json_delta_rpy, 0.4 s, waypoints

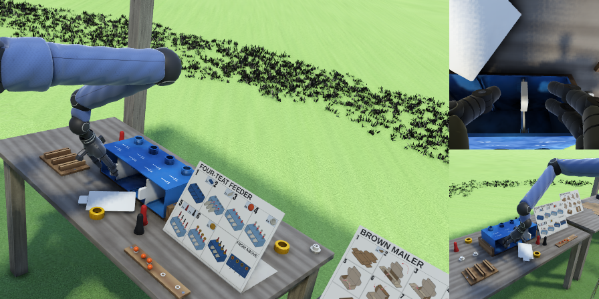R 778 -203 106, 49 -21 -85, 45 89 4, 73, tips 0 -49 176, 15 47 178, -15 46 178. Base. Camera -798 -1081 1093, 88 22 -43, 30 -94 14

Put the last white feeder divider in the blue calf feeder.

{"arm": {"position": {"x": -44.0, "y": -3.7, "z": 24.1}, "rotation": {"roll": 3.2, "pitch": 4.7, "yaw": -7.2}, "grip": 0.87, "thumb": {"thumb_x": 0.0, "thumb_y": -30.8, "thumb_z": 0.3}, "index": {"index_x": 0.0, "index_y": 29.5, "index_z": 0.2}, "middle": {"middle_x": 0.0, "middle_y": 29.8, "middle_z": 0.2}}}
